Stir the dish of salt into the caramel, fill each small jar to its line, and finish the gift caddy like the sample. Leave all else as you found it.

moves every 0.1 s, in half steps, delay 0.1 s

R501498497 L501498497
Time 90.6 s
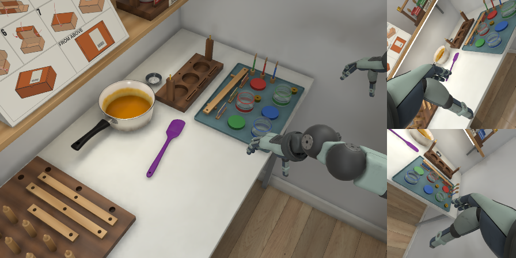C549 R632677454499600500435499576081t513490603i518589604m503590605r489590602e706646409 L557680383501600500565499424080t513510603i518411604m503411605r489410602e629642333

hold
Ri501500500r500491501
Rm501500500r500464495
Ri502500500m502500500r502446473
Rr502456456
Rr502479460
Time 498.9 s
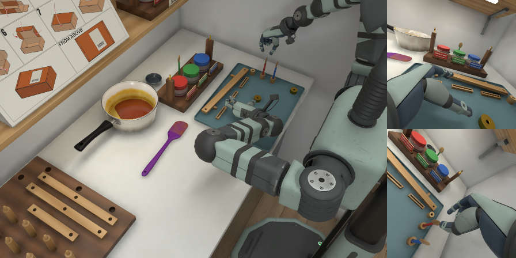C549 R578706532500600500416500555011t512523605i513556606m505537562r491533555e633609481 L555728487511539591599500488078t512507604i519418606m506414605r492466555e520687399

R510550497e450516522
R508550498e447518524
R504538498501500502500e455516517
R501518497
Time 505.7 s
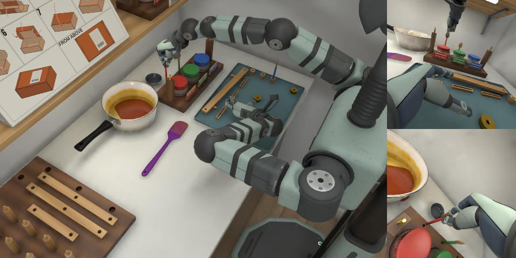C549 R482709511499600500415499552000t513532605i514544606m505538553r491536547e570646470 L555728487511539591599500488078t512507604i519418606m506414605r492466555e520688399

hold
hold
hold
R504500498
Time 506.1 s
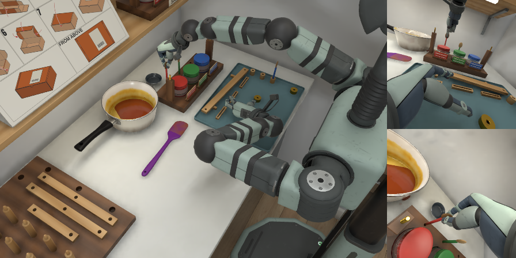C549 R482709511499600500415499552000t513532605i514544606m505538553r491536547e570645469 L555728487512539591599500488078t512507604i519418606m506414605r492466555e520688399

R504502495
R506504494t501511496i501492497
R504502495
R503502496
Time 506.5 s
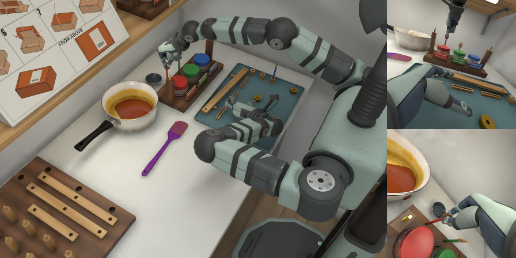C549 R483710511499600500415499552000t513532605i514544606m505538553r491536547e570645469 L555728487511539591599500488078t512507604i519418606m506414605r492466555e520688399

R502502499
R502502499
R503502501
R502502499
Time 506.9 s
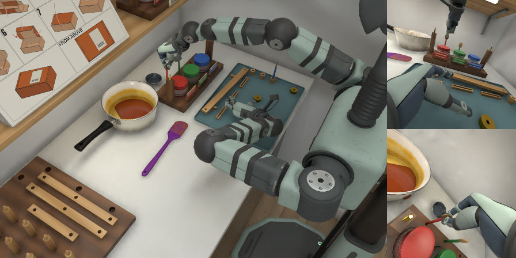C549 R483711511499600500415499552000t512531605i514543605m505538553r491536547e570645469 L555728487512539591599500488078t512507604i519418606m506414605r492466555e520688399

R502502499
R502502499
R503502501
R501504502
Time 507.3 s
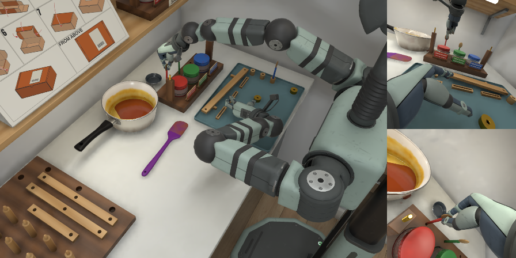C549 R482711511499600500415499552000t512531605i514543605m505538553r491536547e569646469 L555728487511539591599500488078t512507604i519418606m506414605r492466555e520688399

R501506502
R504498498
R504498498
hold
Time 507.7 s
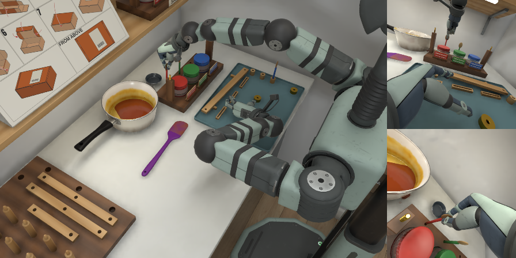C549 R482711511499600500415499552000t512531605i514543605m505538553r491536547e569646470 L555728487511539591599500488078t512507604i519418606m506414605r492466555e520688399

R502500499
Rt503513496i501495498
hold
hold
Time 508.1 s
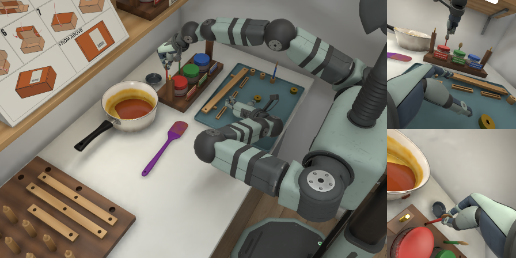C549 R482711512499600500415499552000t513531605i514543605m505538553r491536547e569646470 L555728487511539591599500488078t512507604i519418606m506414605r492466555e520688399

R502498499
R502494499
R503490496
R505488493
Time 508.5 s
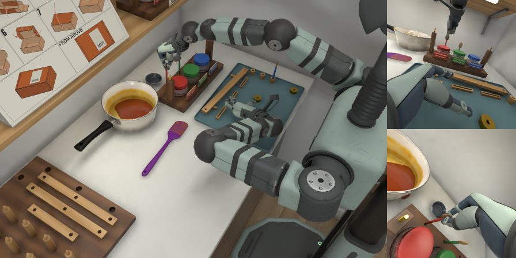C549 R482711512499600500415500552000t513531605i514543605m505538553r491536547e569646470 L555728487512539591599500488078t512507604i519418606m506414605r492466555e520688399

hold
R504496495
hold
hold
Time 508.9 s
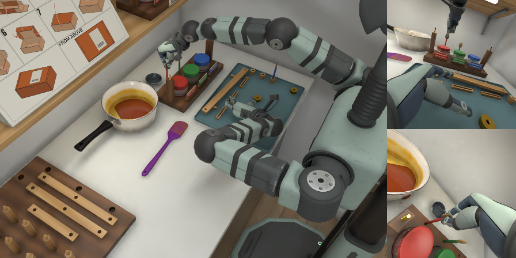C549 R483710511499600500415499552000t513531605i514543605m505538553r491536547e570645470 L555728487511539591599500488078t512507604i519418606m506414605r492466555e520688399

R503498496
R506500494
R506502494
hold
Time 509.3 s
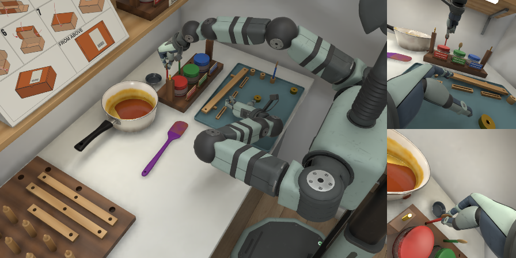C549 R483710511499600500415499552000t513531605i514543605m505538553r491536547e570644469 L555728487511539591599500488078t512507604i519418606m506414605r492466555e520688399

R501502497
hold
R502502499
R504502498
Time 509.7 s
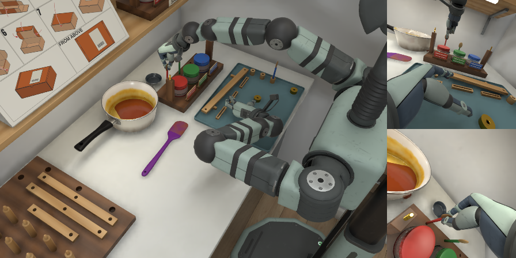C549 R483711511499600500415499552000t513531605i514543605m505538553r491536547e570645469 L555728487512539591599500488078t512507604i519418606m506414605r492466555e520688399

R504502498
R502502499
R502504499
R502504499
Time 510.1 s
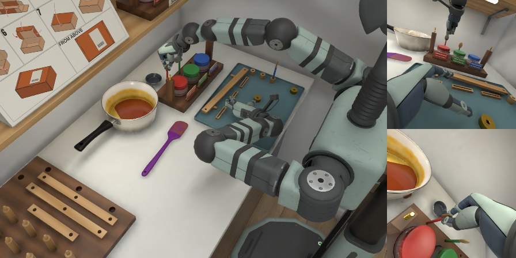C549 R483712511499600500415499552000t513531605i514543605m505538553r491536547e570645469 L555728487511539591599500488078t512507604i519418606m506414605r492466555e520688399

R504504498
hold
hold
hold
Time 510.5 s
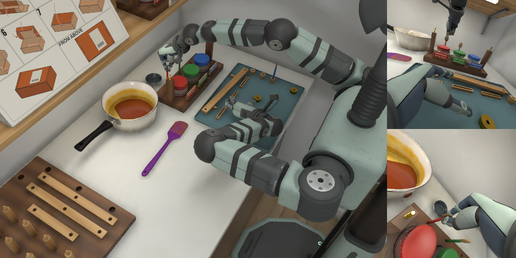C549 R483713511499600500415499552000t513531605i514543605m505538553r491536547e569646469 L555728487511539591599500488078t512507604i519418606m506414605r492466555e520688399

R501500497
R501504497
R502508499
R502510499
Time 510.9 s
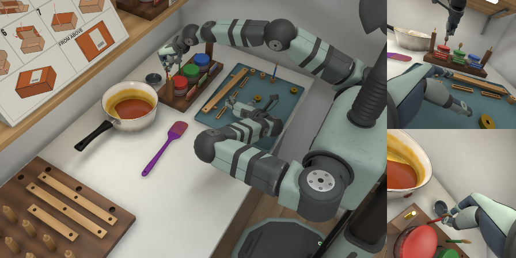C549 R483713511499600500415499552000t513532605i514543605m505538553r491536547e569646469 L555728487512539591599500488078t512507604i519418606m506414605r492466555e520688399

R502508499
R503508496
R503506496
hold
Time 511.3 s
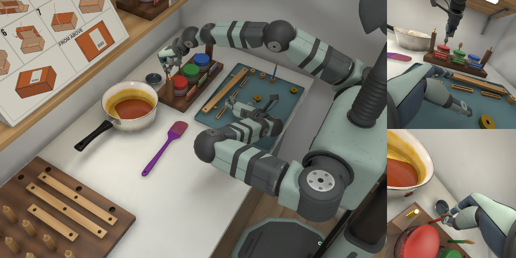C549 R483716511499600500415499552000t513532605i514543605m505538553r491536547e569647470 L555728487511539591599500488078t512507604i519418606m506414605r492466555e520688399

hold
hold
hold
R502500499
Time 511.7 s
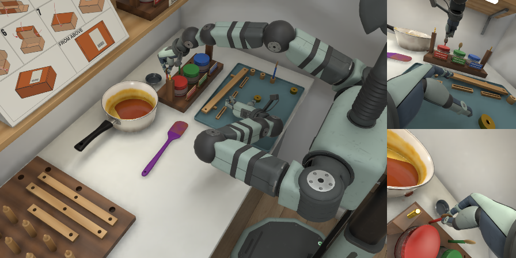C549 R483716511499600500415499552000t513532605i514543606m505538553r491536547e569647470 L555728487512539591599500488078t512507604i519418606m506414605r492466555e520688399

hold
hold
Rt501513496i501493498
hold
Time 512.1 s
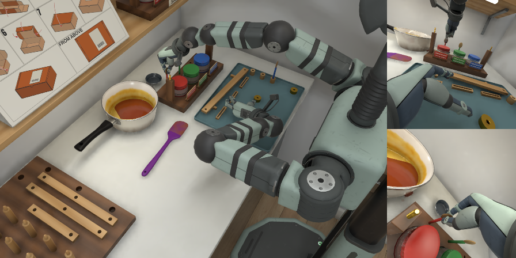C549 R483716511499600500415499552000t513532605i514544606m505538553r491536547e569648470 L555728487511539591599500488078t512507604i519418606m506414605r492466555e520688399

Rt501509497i501495498
Rt501503499i501498499
Rt501499500i500499500
Rt501499500i500501500
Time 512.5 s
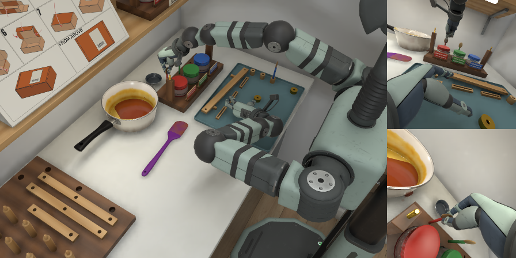C549 R483716511499600500415499552000t512532605i514544606m505538553r491536547e569648470 L555728487511539591599500488078t512507604i519418606m506414605r492466555e520688399

hold
Rt500500499i499502500
Rt500498499i499505500
Rt500495499i498511500m500499503r500499502
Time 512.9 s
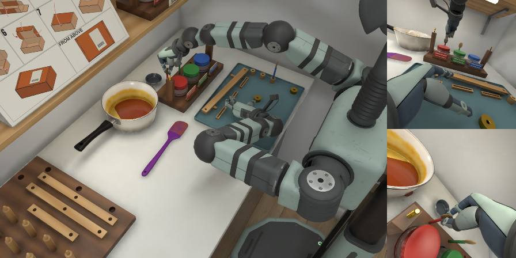C549 R483716511499600500415499552000t513529605i514543605m505538553r491536547e569648470 L555728487511539591599500488078t512507604i519418606m506414605r492466555e520688399

Rt500491499i498518499m500499506r500499504
Rt500493500i499512499m500498506r500499504
Rt500497500i500506499m500500505r500499505
Rm500500504r500499504
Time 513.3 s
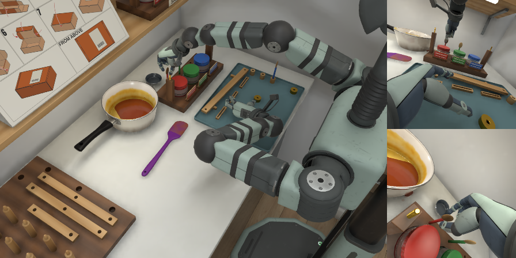C549 R483716511499600500415499552012t513522604i512557605m506537558r491535550e569648470 L555728487512539591599500488078t512507604i519418606m506414605r492466555e520688399

Rt500501500i500499500m500500502r500499504
Rm500500502
hold
Ri500499500r500500501
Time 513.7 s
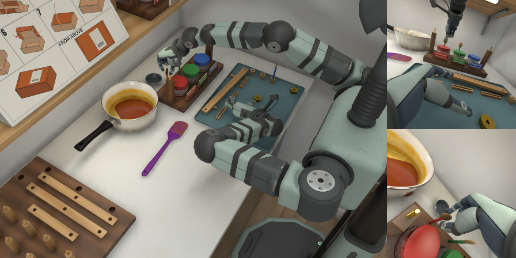C549 R483716511499600500415499552012t513522604i513557605m506536561r492534555e569648470 L555728487511539591599500488078t512507604i519418606m506414605r492466555e520688399

hold
R503494496
R503472496
R506446499
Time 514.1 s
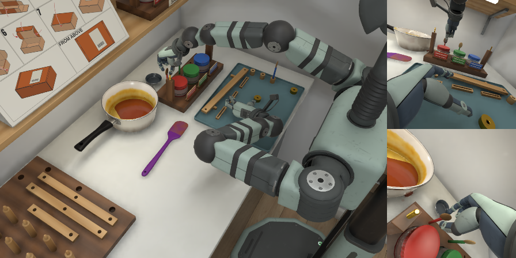C549 R483715511499600500415499552012t513522604i513556605m506536562r492534555e569647470 L555728487512539591599500488078t512507604i519418606m506414605r492466555e520688399

R530432509501496502500
R558434519501492502500
R580444528502490504500
R592456533500488504500
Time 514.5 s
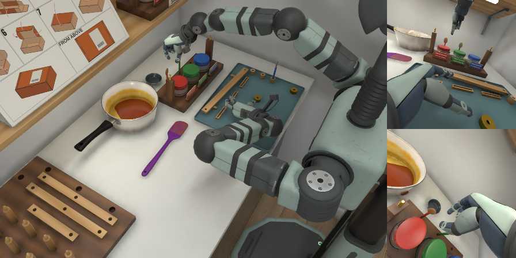C549 R490702514498600501413498549012t513522604i513556605m506536562r492534555e574637469 L555728487512539591599500488078t512507604i519418606m506414605r492466555e520688399

R596462535500486504500
R596464535502486504500
R594464532502486504500
R594464532502488504500
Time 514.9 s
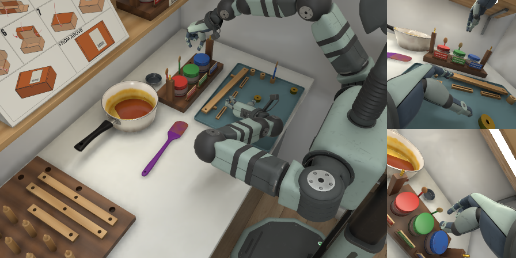C549 R511694522494600502409494540012t513522604i513556605m506536562r492534555e587622472 L555728487512539591599500488078t512507604i519418606m506414605r492466555e520688399

R595464534502488504500
R595464534502488504500
R597470530502488504500
R599480525501492502500
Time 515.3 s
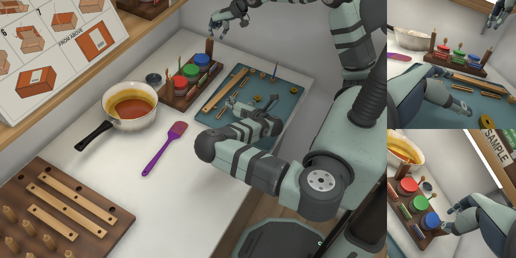C549 R528688529491600502406491533012t513522604i513556605m506536562r492534555e602614476 L555728487512539591599500488078t512507604i519418606m506414605r492466555e520688399

R599500511499500498500
R598518498498508496500
R597534487497514495500
R594540484499518494500
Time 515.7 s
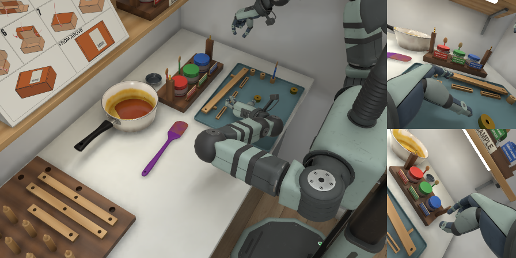C549 R549687532491600502406491532012t513522604i513556605m506536562r492534555e614609476 L555728488512539591599500488078t512507604i519418606m506414605r492466555e520688399

R595544483498518492500e501490477
R593544483498518492500e476498476
R593546483496518493500e458504481
R591544484497518495500e465508494
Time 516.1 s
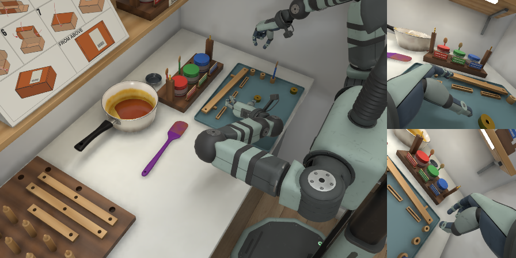C549 R572698529496600501411496546012t513522604i513556605m506536562r492534555e616607471 L555728487511539591599500488078t512507604i519418606m506414605r492466555e520687399

R578536486499514494500e471510502
R561526488500510496500e480510506
R535514493498506496500
hold
